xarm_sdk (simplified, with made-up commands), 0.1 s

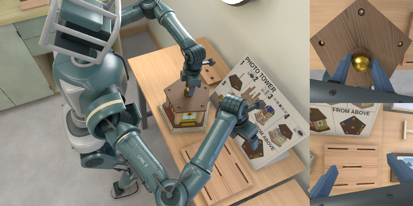R 444 -411 268, 34 -15 -93, 24 -94 24, 96. L 402 -105 196, 0 -1 -100, -22 -98 1, 40. Base. Camera 24 -649 1052, 20 52 -83, 93 -38 -1
right.set_servo_cartesian([444.4, -410.6, 268.3, 165.3, -16.5, 18.8])
right.set_gripper_position(741)
left.set_servo_cartesian([402.2, -105.2, 195.6, 179.6, -0.2, -12.5])
left.set_gripper_position(307)
base.move(0.0, 0.0, 0.0)

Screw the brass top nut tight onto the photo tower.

right.set_servo_cartesian([444.3, -410.4, 268.3, 165.3, -16.5, 18.8])
left.set_servo_cartesian([402.1, -105.0, 196.6, 179.7, -0.2, 15.3])
